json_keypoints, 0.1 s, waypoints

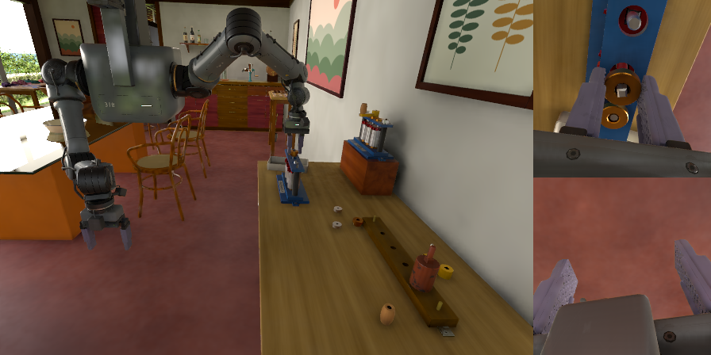R 461 42 784, 0 0 -100, 0 -100 0, 94. L 101 624 974, 1 0 -100, 1 -100 0, 32. Base. Camera 1138 466 1303, -92 4 -40, 3 100 4
{"right": {"points": [461.2, 42.1, 903.5, 461.3, 99.1, 783.5, 461.2, -14.9, 783.5]}, "left": {"points": [99.9, 624.1, 1093.6, 101.2, 598.1, 973.7, 100.7, 649.9, 973.6]}, "base": [0.0, 0.0, 0.000]}

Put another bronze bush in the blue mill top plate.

{"right": {"points": [461.0, 42.2, 903.2, 461.0, 99.2, 783.2, 461.0, -14.8, 783.2]}, "left": {"points": [101.1, 623.7, 1088.6, 101.1, 603.4, 968.6, 100.8, 644.5, 968.7]}, "base": [0.1, 0.1, 0.000]}
